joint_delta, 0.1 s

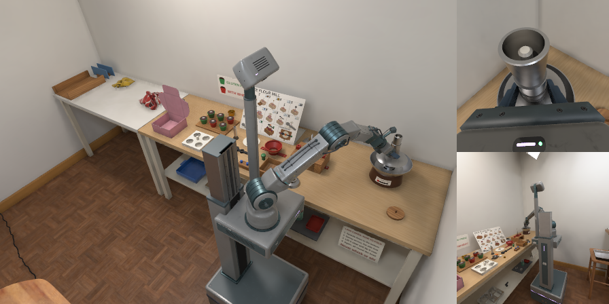R joints -51 51 23 77 -82 26 -99, 435 675 966, 51 53 -68, 72 -69 -1, 57. Torso joints 518. Base. Camera 560 -749 2069, -51 58 -64, 80 59 -10

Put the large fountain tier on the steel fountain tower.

R499501500500500500501518 B500500500
